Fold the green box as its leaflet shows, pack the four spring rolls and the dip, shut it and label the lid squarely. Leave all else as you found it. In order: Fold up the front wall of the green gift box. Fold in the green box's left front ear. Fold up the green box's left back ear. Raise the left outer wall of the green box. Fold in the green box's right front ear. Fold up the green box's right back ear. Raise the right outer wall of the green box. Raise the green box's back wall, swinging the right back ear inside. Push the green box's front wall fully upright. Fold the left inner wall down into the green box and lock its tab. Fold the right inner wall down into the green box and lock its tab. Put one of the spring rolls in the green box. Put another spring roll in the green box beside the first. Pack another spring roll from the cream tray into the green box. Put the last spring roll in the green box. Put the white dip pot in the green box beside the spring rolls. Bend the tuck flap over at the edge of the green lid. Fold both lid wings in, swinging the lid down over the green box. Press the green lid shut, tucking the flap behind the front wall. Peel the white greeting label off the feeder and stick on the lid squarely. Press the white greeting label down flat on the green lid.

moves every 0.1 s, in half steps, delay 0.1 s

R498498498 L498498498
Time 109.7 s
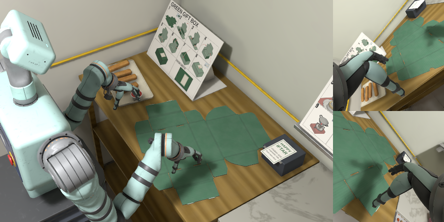C543 R517811511500600500585500553080t513490603i518589604m503590605e457801447 L462788569500600500415500447081t513510603i518411604m503410605e398800541

Le497500509
Le495502521
R498496500 L498496500
hold
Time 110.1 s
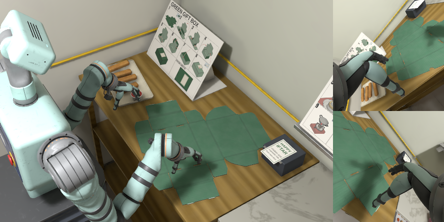C543 R517811511500600500585500553080t513490603i518589604m503590605e456801447 L462788569500600500415500447081t513510603i518411604m503410605e397800544

hold
hold
B502505493
B506516478
B511530460
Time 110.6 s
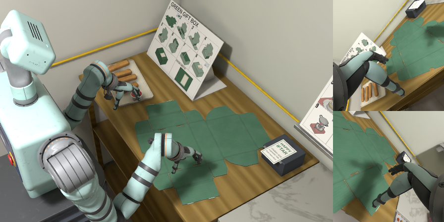C543 R517811510500600500586500552080t513490603i518589604m503590605e455801449 L464788569500600501414500448081t513510603i518411604m503410605e398800547

B514539448
B516542443
B515540446
B512532457
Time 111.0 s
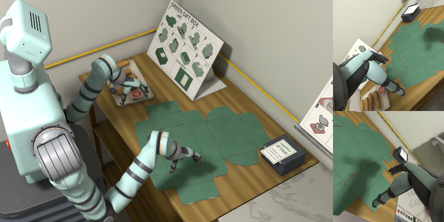C543 R515811512500600500593500538080t513490603i518589604m503590605e445801459 L472789578500600500407500462081t513510603i518411604m503410605e405800565

B507519475
hold
hold
hold
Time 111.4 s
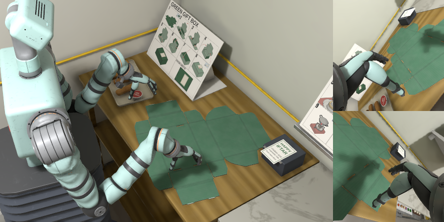C543 R516811511500600500595500532080t513490603i518589604m503590605e442801462 L477789580500600500405500468081t513510603i518411604m503410605e408800569

hold
hold
hold
hold
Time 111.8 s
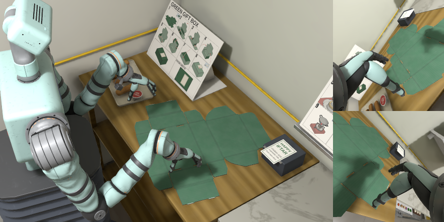C543 R516811510500600500595500532080t513490603i518589604m503590605e442801462 L476788579500600500405500468081t513510603i518411604m503410605e407800570

hold
hold
hold
R501492520500486500500e524494488 L491506493500508500500e487504518
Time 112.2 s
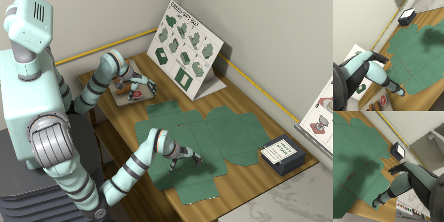C543 R516811510500600500595500532080t513490603i518589604m503590605e442801462 L476788579500600500405500468081t513510603i518411604m503410605e407800570

R503488542500470500500e549486478 L482514489498514502500e475508534
R504486550500466500500e559482474 L479518485496518503500e471506543
R506486548502466500500e559478478 L479518483498518502500e469504548
R505484546502466500500e551478490 L477516482498518502500e472502551
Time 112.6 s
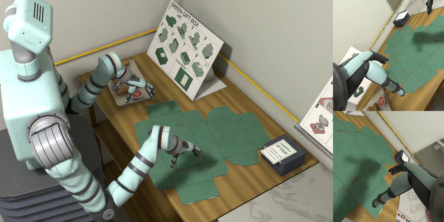C543 R517809520500600500585500553080t513490603i518589604m503590605e454797458 L473792576498600500402498480081t513510603i518411604m503410605e401801579

R504484546502464500500 L477516482496518503500e472498553
R504486548502464500500 L477516484496518503500e474496553
R504484550502466500500 L479516485496518503500e476496540
R504486548502466500500 L479518485498516502500e476498524
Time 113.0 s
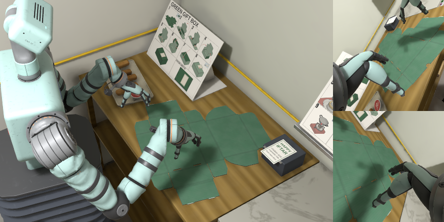C543 R518807529500600500570500571080t513490603i518589604m503590605e463793460 L469796573496600499400496492081t513510603i518411604m503410605e395801589

R504486546502466500500 L479518483498516502500e474498514
R505486546502466500500 L479516481496518503500
R505486546502466500500 L479516483498518502500
R504486546502466500500 L479516483499518504500
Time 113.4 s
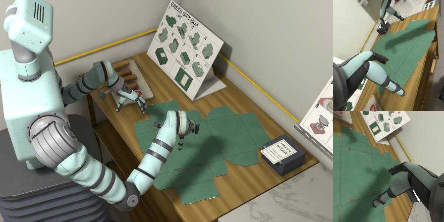C543 R520805540500600501549499587080t513490603i518589604m503590605e471787465 L464800569494600498400494505081t513510603i518411604m503410605e389801593

R504486546502466500500 L479516483499518504500
R504484548502466500500e537464526 L479518483496518503500
R504486546502466498500e542456523 L479518483496516503500
R504486546502466498500e537456528 L479516483498516502500
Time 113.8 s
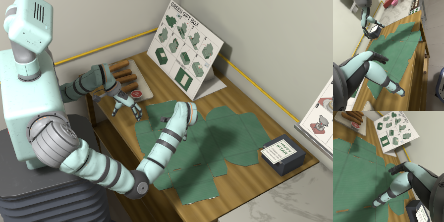C543 R521802551500600501525499597080t513490603i518589604m503590605e479779471 L460805566492600497402492518081t513510603i518411604m503410605e384800595

R503486542502470500500e532460533 L481514483498516502500
R502490526500482500500e520474521 L488508490498510500500
R499494508500494500500 L495502495500504500500
hold
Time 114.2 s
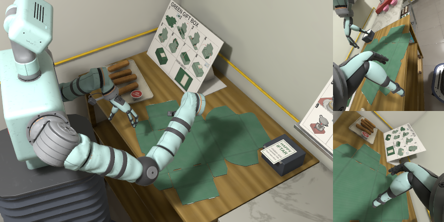C543 R522801558500600501507499600080t513490603i518589604m503590605e483774475 L457808563490599497404492527081t513510603i518411604m503410605e382800596

L498496498
hold
hold
L498496498
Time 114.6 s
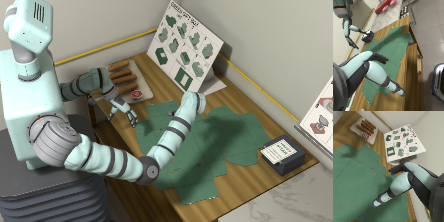C543 R522801558500600502507498600080t513490603i518589604m503590605e483774475 L457807563490599497404491528081t513510603i518411604m503410605e382800596

R499496496
L498496498
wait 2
R498498498 L498498498
R498508500e507504495 L498508498e506502521
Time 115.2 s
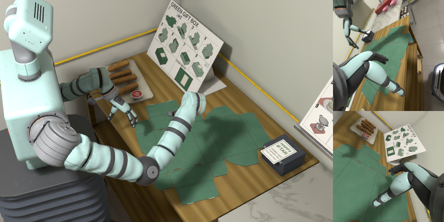C543 R522801558500600502507498600080t513490603i518589604m503590605e483774475 L457807563490599497404491528081t513510603i518411604m503410605e382800596

R498522500e514514490 L498522498e511510543
R498538498e520528487 L500538500e512520549
R500550498e518536487 L500548500498500500500e510524547
R500550498e518536489 L500548500e509526541
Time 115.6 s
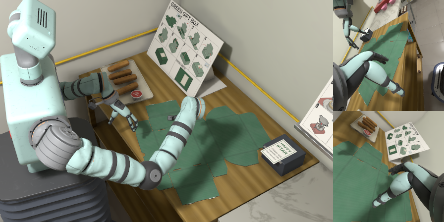C543 R522809558500600501507499600080t513490603i518589604m503590605e486779472 L457816563490599497404491527081t513510603i518411604m503410605e383803605

R498540498e517536491 L498542498e511528533
R498534498e517534491 L498536498500500500500e515530528
R498534498e519532493 L498534498e516530526
R500532498e521530491 L499534496e494562461
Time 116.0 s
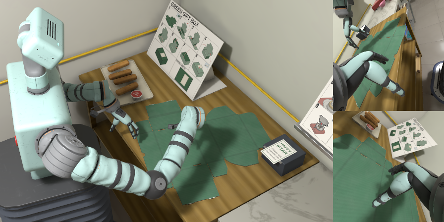C543 R522819558500600502507498600080t513490603i518589604m503590605e490787470 L457825563490599497404491527081t513510603i518411604m503410605e386810612

R498524498e525526490 L499526496e468604339
Re525510490 L498510498e473590296
L496500499502500500500e488538368
Le498504452
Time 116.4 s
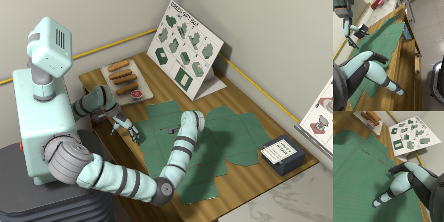C543 R522822558500600502507498600080t513490603i518589604m503590605e495791467 L457829563490599496404491528081t513510603i518411604m503410605e381826580

hold
hold
hold
Lt508496501i500497499m500499500
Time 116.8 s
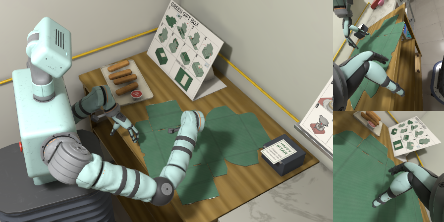C543 R522822558500600502507498600080t513490603i518589604m503590605e494790467 L457829563490599497404491528081t513510603i518411604m503410605e381825579

Lt533475500i501490495m500490498
Lt549449488i503477486m500482496
Lt542428471i504473480m500467485
Lt508424460
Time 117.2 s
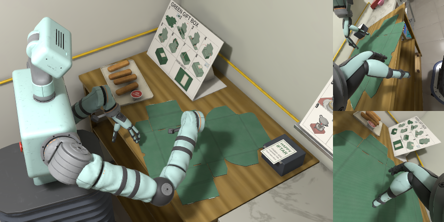C543 R522822558500600502507498600080t513490603i518589604m503590605e494790467 L457829563490599497404491528063t562468595i520393595m503392601e381825579

L498498500t487445468i502489489m500481486
Lt485473484
Lt489492497i501499499m500499499
Lt493502506i502506505m500529517
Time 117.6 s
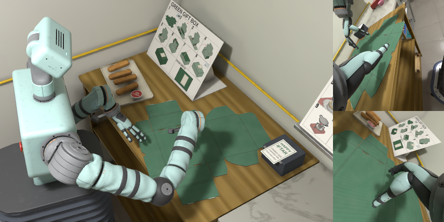C543 R522822558500600502507498600080t513490603i518589604m503590605e494790467 L457829563490599497404491528025t552416564i522384587m503373588e381825579

Lt490509511i502515511m501575510
Lt485514513i502516511m501589474
Lt482515510i502513507m501563450
Lt485509504
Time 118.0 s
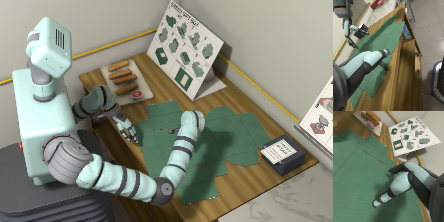C543 R522822558500600502507498600080t513490603i518589604m503590605e494790467 L457829563490599497404491528000t536428577i524404601m504464575e381825579

Lt492505502i501502500
Lt497502501i500500499m500500494
Lt499503502i500500499
R498518500 L500502500t499502500i500500499
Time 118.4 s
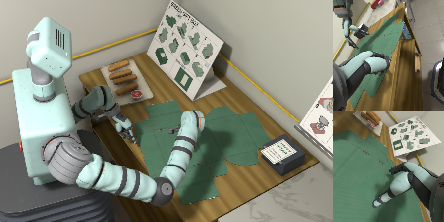C543 R522822558500600502507498600080t513490603i518589604m503590605e494790467 L457829563490599497404491528000t528433579i524409604m504466555e381825579

R498548500 L500510502500500502500i500498499m500500499e501500520
R498564502 L500514502499500504500e503498530
R500566502 L502514502499500504500e505498530
R498552500 L503514504499500504500e503496520
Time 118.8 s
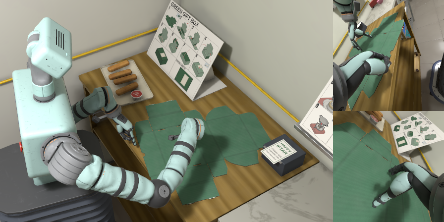C543 R522835558500600502507498600080t513490603i518589604m503590605e491795469 L457832563487599497405489528000t527434579i524411604m504466554e381825584

R498534498 L502514502499500504500e502498510
R498520498 L502512502499500504500
R498524498 L502514502499500504500
R500526498 L502510502
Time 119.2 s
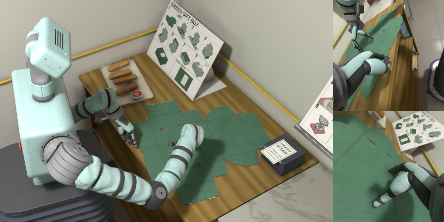C543 R522839558501600503507496600080t512488603i518589604m503590604e489797469 L458835564484599496405486528000t527434579i524410604m504466554e381825586

R500526498
hold
Rt501502501m501501502 L504498501
Rt502503501
hold
Rm501501502
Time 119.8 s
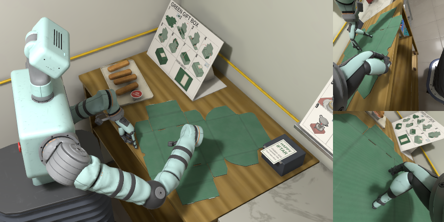C543 R522839559501600504507496600080t512488603i518589604m503589604e489797470 L458836564484599496405486528000t527434579i524410604m504466554e381825586

Rt502504501m501501502 L507500503
hold
Rt502504502m500502503
Rt502505502
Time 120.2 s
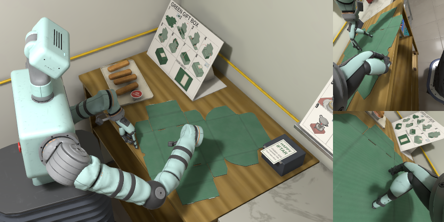C543 R522839558501600504507496600080t512488602i518589604m504589605e489797470 L458836564484599496405486528000t527434579i524410604m504466554e382825586

hold
hold
L507510505
Rt503504501 L511520506
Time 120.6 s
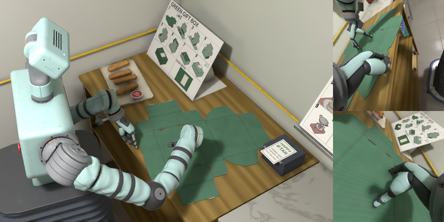C543 R522839558501600505507495600080t512489603i518589604m503590606e489797469 L458837564484599496405486528000t527434579i524410604m504466554e381825586

Rm501501501 L513514506
L515506506i500497498
Rm501501500 L519506507
L517508507502498498500i499496497
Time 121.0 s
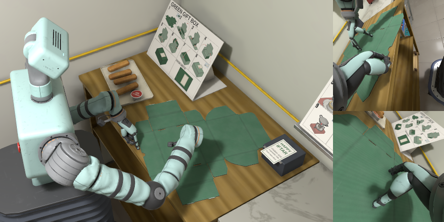C543 R522839558501600504507496600080t512489603i518589604m503590606e489797469 L461838564485599495405487528000t527434579i525412605m504466554e383825587

L509510507506498487500i499495497
L503512504508498476500i498493496
Rt504505502 L503512504512498472500i498492495
L503510504513498467500i498491494
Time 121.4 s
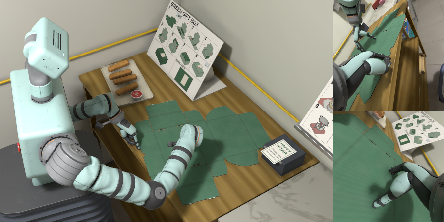C543 R522839558501600504507496600080t512489603i518589604m503590605e489797470 L462839564502600500404502528000t527435580i527415606m504466554e374823589

L503508506513498466500i497490493
Rt504505501 L503506506511498466500i497490494
L505506505511498466500i497487494
Rt504505501 L507504505511498466500i496485494
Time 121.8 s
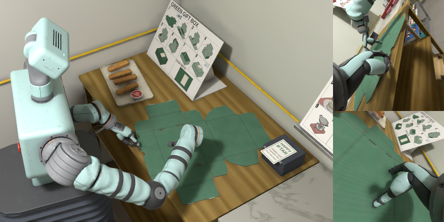C543 R522839558501600504507496600080t512489603i518589604m503590605e489797470 L462841565530595509408527529000t527434579i527414601m504466554e361819590

L509500507509500468500i496483494
Rt505506501 L513494508508500472500i495486496
Rt505506501m502500501 L519488507506498477500i494483494
Rt505505501 L524482508503496483500i494486496
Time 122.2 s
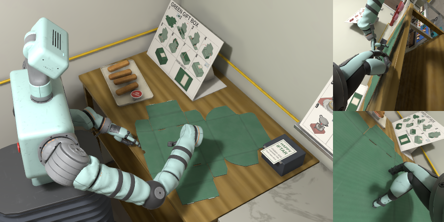C543 R522839558502600503507497600080t512490603i518589604m502591605e489797470 L463839565547587513415541532000t527434579i525411600m504466554e354816590

Rt505504500m503498501 L530476509i494488497
L530472511502500500500i501502502
L538470522503506508500i503505503
Rm502497502 L546468533504514513500i504504503
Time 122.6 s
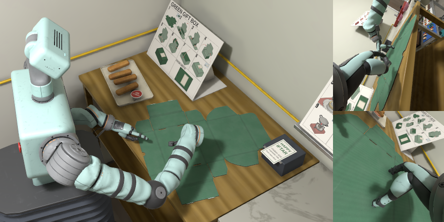C543 R522839558501600503507497600080t513490602i518589604m503592605e489797470 L470834568548586515415542533000t527434579i522401598m504466554e362818593

Rm502497502 L548476543505520515500i502503502
Rm502496502 L547484551507522515500i501504502
L547490551508522513500i500505502
L548496547508522511500
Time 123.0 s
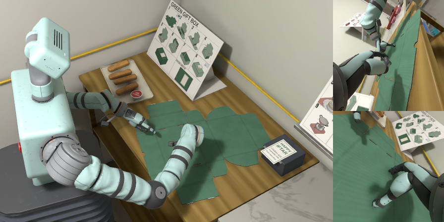C543 R522839558501600503507497600080t514489602i518589604m504591605e489797470 L480830577541591512418530548000t527434579i524406601m504466554e379814614

Rt503505501m501496502 L547502541507522507500
L544506535507522507500e551460554
L537510526507520507500
Rt502505501m501495503 L527510518505514505500
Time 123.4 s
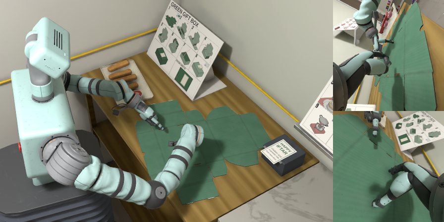C543 R522839558501600503507497600080t514489602i518589604m504591605e489797470 L489832585537592511426522564000t527434579i524408601m504466554e391805627

L516506510501506504500
L500500502500504502500
L469484495502510502500
L438476490507516503500
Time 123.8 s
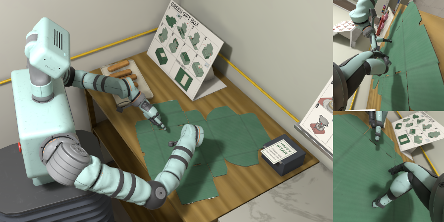C543 R522839558501600504507496600080t514489602i518589604m503591605e489797469 L488831585536592511429520568000t527434579i524408601m504466554e392802630

Rm501495502 L422492497507516503500
L423516513504514501500
Rt502505501m501494502 L442524544498516500500
L465522573494518501500e459416547
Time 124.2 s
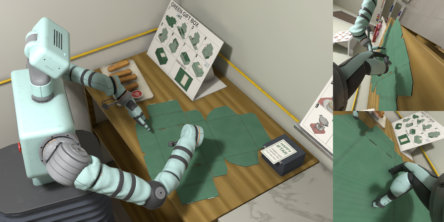C543 R522839558501600503507496600080t513489602i518589604m503591605e489797470 L472832588537592509438518576000t527434579i524408601m504466554e379792637

Rt502505501m502494502 L478518589494518499500e479404548
Rm502494502 L486514585494516499500e490418536
L493508556498508498500e497456517
Rm502494502
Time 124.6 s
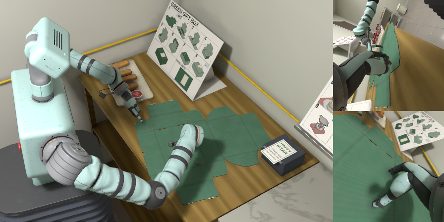C543 R522839558501600504507496600080t513488602i518589604m503590605e489797469 L468835604539592502446521582000t527434579i524408601m504466554e375776644

Rt501506501
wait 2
Rm502493502
hold
L502500500
